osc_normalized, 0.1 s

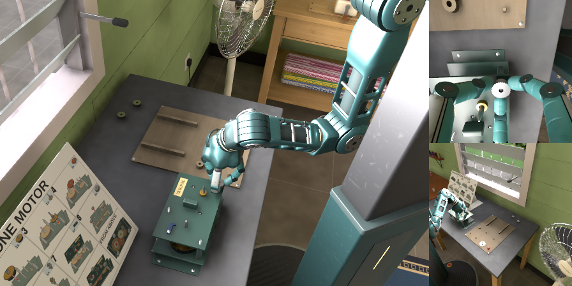R 152 272 95, 0 -1 -100, -94 -35 1, 24, tips 0 -20 151, 18 11 152, -17 10 152. Base. Camera -434 617 892, 63 -34 -70, -40 -91 9

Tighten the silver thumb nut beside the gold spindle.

[0.000, 0.000, 0.000, -0.002, 0.006, 0.321, 0.64, 0.000, 0.000, 0.000, 0.000, 0.000, 0.000, -0.006, 0.004, 0.001, 0.000, 0.000, 0.000]
